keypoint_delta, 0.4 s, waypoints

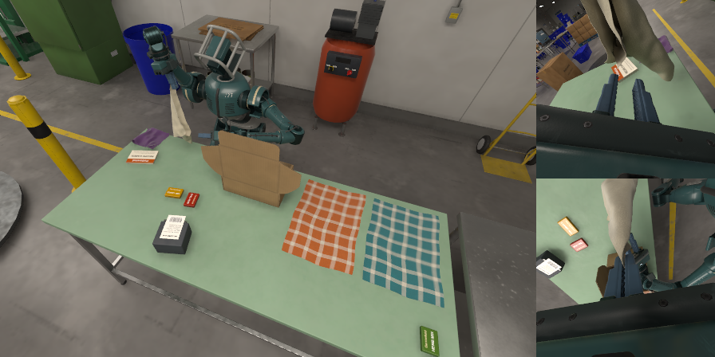R -407 608 1113, 20 98 -8, 39 0 92, 2. L -314 852 1068, -95 18 25, 31 64 70, 22. Base. Camera 1857, 2 74 68, 100 -2 0

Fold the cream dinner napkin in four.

R500500500503500504499500496 L476509511494484496501470509 B500500500
